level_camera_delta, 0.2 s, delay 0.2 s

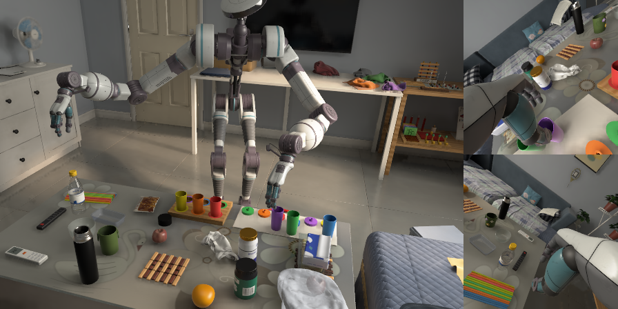R -778 613 1583, -1 100 -7, -20 -7 -98, 27, tips 21 25 153, 22 90 154, 9 54 93. L 208 805 1329, 0 100 0, 39 0 92, 67, tips 21 -14 153, 30 -102 155, 6 -102 155. Camera 967, 1 41 91, 100 -3 0

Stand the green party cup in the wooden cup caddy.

R500500500500500500500t500500500i500500500m500499500 L576505478500493500501t500500500i500500500m500500500
